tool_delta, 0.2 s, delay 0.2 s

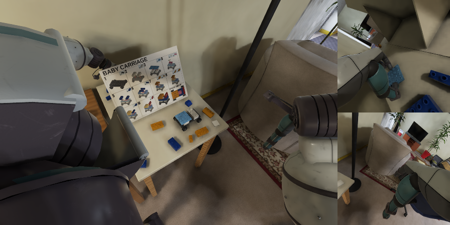R 380 454 245, 0 100 0, 85 0 52, 119, tips 21 -14 152, 30 130 154, 6 130 155. L -282 695 768, 0 97 25, -99 3 -11, 32, tips 23 -22 138, 24 -95 140, 9 -54 87. Base. Head 58 53. Camera 1453, 0 80 60, 100 0 0

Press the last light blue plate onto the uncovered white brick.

R500500500i500500500m500500500 L498502480500500500494t500496499i501504499m500500498 B500500500
